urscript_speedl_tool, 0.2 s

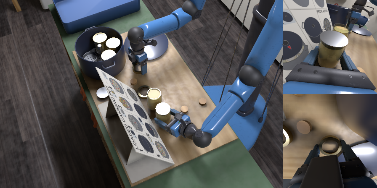R -93 1264 1046, 0 100 0, -58 0 82, 72. L 17 1237 739, -66 32 68, 72 0 70, 68. Base. Camera 1288, -5 82 57, 100 6 0

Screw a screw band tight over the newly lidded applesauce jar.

speedl(in_tool([0.000, 0.000, 0.002, 0.00, 0.00, 0.00]), a=5) # right
rq_move(154) # right
speedl(in_tool([0.000, 0.000, 0.000, 0.00, 0.00, 0.00]), a=5) # left
rq_move(99) # left
set_base([0.000, 0.000, 0.00])
